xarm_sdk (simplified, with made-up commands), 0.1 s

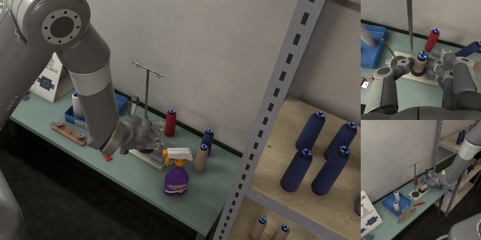R 590 104 801, 67 36 -64, 53 -85 8, 28, tips 0 -28 176, 30 33 178, 0 24 181, -30 32 178. Camera 129 -537 1642, 49 52 -70, 79 -60 10
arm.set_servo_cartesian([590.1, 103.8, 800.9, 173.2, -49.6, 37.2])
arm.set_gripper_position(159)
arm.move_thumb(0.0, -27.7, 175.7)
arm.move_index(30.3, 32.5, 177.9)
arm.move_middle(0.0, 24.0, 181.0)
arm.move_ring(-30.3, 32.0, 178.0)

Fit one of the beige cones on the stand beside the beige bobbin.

arm.set_servo_cartesian([590.5, 103.3, 796.6, 173.2, -49.6, 37.2])
arm.set_gripper_position(74)
arm.move_thumb(0.0, -22.4, 174.4)
arm.move_index(30.3, 32.5, 178.0)
arm.move_middle(0.0, 14.9, 178.1)
arm.move_ring(-30.3, 32.5, 178.2)
